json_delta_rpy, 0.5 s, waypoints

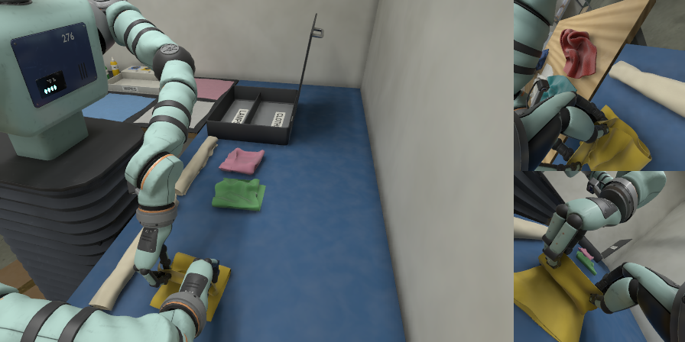R 494 -235 47, 0 49 -87, 0 87 49, 0, tips 14 37 103, 18 45 105, 4 46 104. L 405 -232 47, 14 25 -96, 7 96 26, 0, tips 11 -35 103, 18 -45 105, 4 -46 105. Base. Camera 662 -528 527, -21 79 -58, 97 25 0

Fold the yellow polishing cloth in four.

{"right": {"position": {"x": 0.2, "y": -17.2, "z": -17.1}, "rotation": {"roll": -3.4, "pitch": 0.2, "yaw": 0.0}, "thumb": {"thumb_x": 0.9, "thumb_y": 7.9, "thumb_z": -3.1}, "index": {"index_x": -0.7, "index_y": -6.9, "index_z": -2.8}, "middle": {"middle_x": -0.4, "middle_y": -1.3, "middle_z": -0.5}}, "left": {"position": {"x": -0.3, "y": -17.1, "z": -17.6}, "rotation": {"roll": -4.5, "pitch": 0.3, "yaw": -1.1}, "thumb": {"thumb_x": 2.4, "thumb_y": -10.5, "thumb_z": -4.0}, "index": {"index_x": -0.8, "index_y": 6.3, "index_z": -2.5}, "middle": {"middle_x": 0.6, "middle_y": 3.8, "middle_z": -1.7}}, "base": {"forward": -0.1, "left": 0.0, "turn_left": 0.0}}
